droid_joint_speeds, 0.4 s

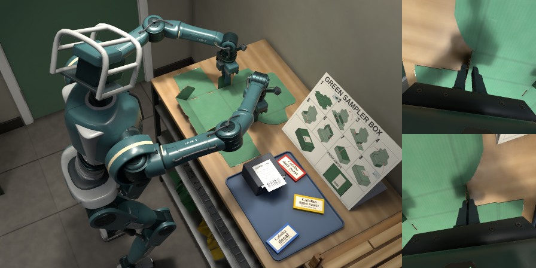R joints 98 14 -105 57 -76 83 -137, 591 -99 55, 1 1 -100, -2 -100 -1, 2. L joints 97 17 -103 57 -79 85 -142, 595 126 54, 0 0 -100, -2 -100 0, 14. Torso joints 362. Base. Camera -161 -985 1490, 30 51 -81, 88 -47 3

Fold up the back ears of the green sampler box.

[0.20, 0.34, -0.13, 0.92, -0.48, -0.48, 0.64, 1.00, 0.01, -0.04, 0.03, -0.09, 0.12, 0.20, -0.05, 0.87, 0.000, 0.000, 0.000, 0.000]
